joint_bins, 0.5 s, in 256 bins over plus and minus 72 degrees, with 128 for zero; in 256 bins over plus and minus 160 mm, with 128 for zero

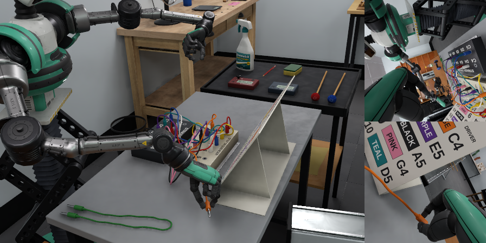R joints 38 57 -39 80 49 -50 5, 578 -434 878, 2 -21 -98, 99 13 0, 2, tips 15 35 124, 16 59 125, 7 45 64, -10 42 57, -21 41 52. L joints 95 30 -120 29 0 110 -6, 562 202 1075, 26 -86 -43, 95 30 -1, 8, tips 15 -30 124, 15 -63 125, 6 -43 74, -10 -40 66, -22 -39 59. Torso joints 315. Base. Camera 580 -1249 1550, -6 89 -46, 100 3 -7

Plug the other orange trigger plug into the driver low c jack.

111 150 136 159 114 111 178 0 128 126 128 128 130 129 128 128 128 128 128 128 128 128 128 128 128 128 128 128 128 128 23 128 128 128 128 128 128 128 128 128 128 128 128 128 128 128 128 128 128 128
